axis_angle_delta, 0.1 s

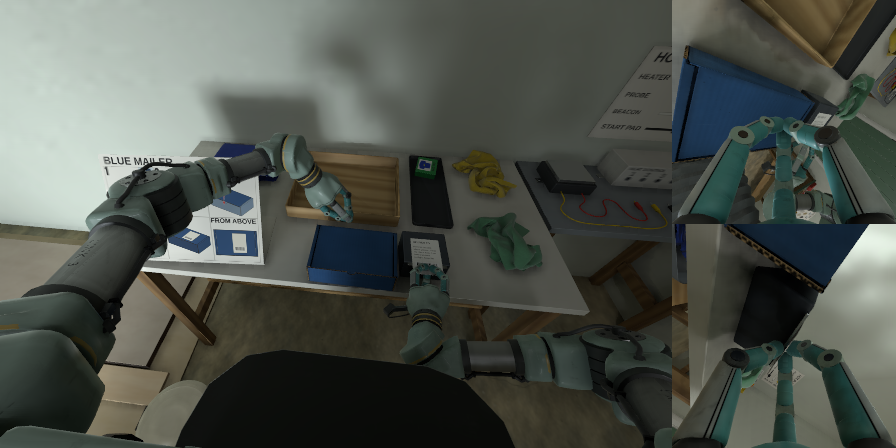R 512 -182 78, 95 -18 -26, 25 -4 97, 4, tips 0 -9 147, 9 7 148, -8 6 148. L 622 35 144, 5 -56 -82, 84 -43 35, 0, tips 0 7 147, 7 -4 148, -7 -4 147. Base. Head 6 48. Camera 104 9 691, 66 7 -75, 11 -99 0

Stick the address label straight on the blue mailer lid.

right position: 0.1 0.0 0.0; rotation: 0.15 0.98 -0.10 0.2; gripper: 0.0; thumb: 0.0 0.2 -0.1; index: -0.2 -0.3 -0.2; middle: 0.3 -0.3 -0.2
left position: 0.0 0.0 0.0; gripper: 0.1; thumb: 0.0 -0.6 -0.2; index: -0.6 0.4 -0.3; middle: 0.5 0.3 -0.3
base: 0.0 0.0 0.0
head: -0.2 0.0
